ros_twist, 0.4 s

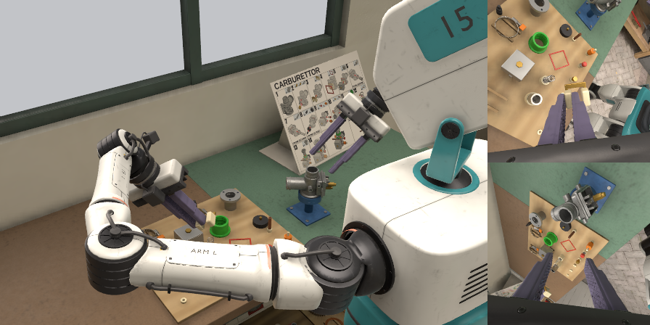R 474 -85 219, 16 64 -75, -86 -28 -42, 56. L 460 274 179, -13 -55 -82, -54 -66 53, 12. Base. Camera -355 613 914, 73 -41 -55, -49 -87 1

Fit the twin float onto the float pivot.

right_twist: {linear: {x: -0.086, y: -0.028, z: 0.026}, angular: {x: 0.96, y: 0.34, z: -0.40}}
right_gripper: {position: 0.056}
left_twist: {linear: {x: -0.006, y: -0.187, z: 0.054}, angular: {x: -0.78, y: -0.42, z: -0.61}}
left_gripper: {position: 0.008}
cmd_vel: {linear: {x: 0.000, y: 0.000}, angular: {z: 0.000}}
